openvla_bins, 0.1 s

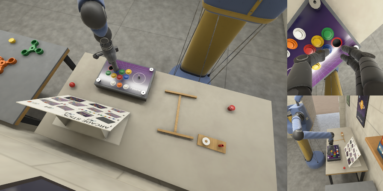R -188 -195 818, -4 28 96, -41 -88 23, 34, tips 0 -28 176, 15 28 178, -15 28 178. Base. Camera 765, -1 -40 -92

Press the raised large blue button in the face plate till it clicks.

128 128 128 128 128 128 60 128 128 128 128 128 128 128 128 128 128 128 128
